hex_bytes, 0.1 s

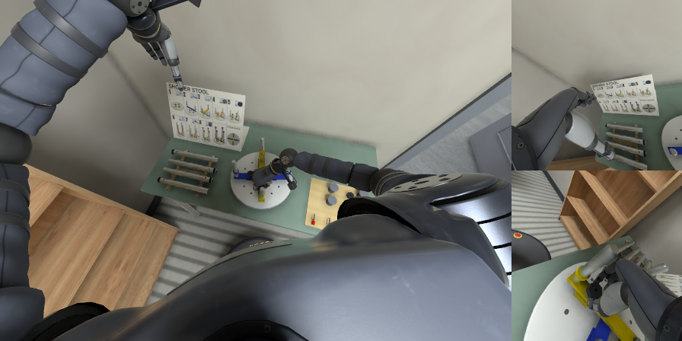R 27 735 300, 0 100 0, -97 0 -25, 15, tips 14 26 125, 17 67 125, 6 45 69, -10 41 62, -22 40 56. L -211 280 447, 0 100 0, 34 0 -94, 96, tips 15 12 123, 21 -106 124, 4 -106 125, -13 -107 122, -28 -104 102. Base. Head -20 62. Camera 820, 0 88 47, 100 0 0

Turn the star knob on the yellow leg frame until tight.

800800800800800800D877DF7628217F0897825800800800800800800800800800800800800800800800000800800800800800800800800800800800800800800800800800800800800
